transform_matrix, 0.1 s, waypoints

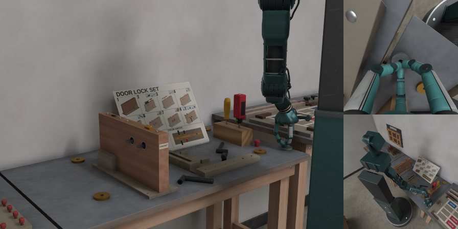R 102 -474 31, -1 -3 -100, 46 89 -4, 3, tips 0 -6 150, 10 6 152, -10 6 152. Base. Camera -189 1386 592, 40 -89 -23, -91 -41 0
matrix: -0.886 0.463 -0.015 0.102 0.463 0.886 -0.033 -0.474 -0.002 -0.036 -0.999 0.031; gripper: 0.003; thumb: 0.000 -0.006 0.150; index: 0.010 0.006 0.152; middle: -0.010 0.006 0.152
base: 0.000 0.000 0.000

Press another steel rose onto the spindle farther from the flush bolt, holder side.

matrix: -0.886 0.463 -0.006 0.101 0.463 0.886 -0.019 -0.475 -0.003 -0.020 -1.000 0.030; gripper: 0.055; thumb: 0.000 -0.038 0.152; index: 0.032 0.019 0.153; middle: -0.033 0.019 0.153
base: 0.000 0.000 0.001
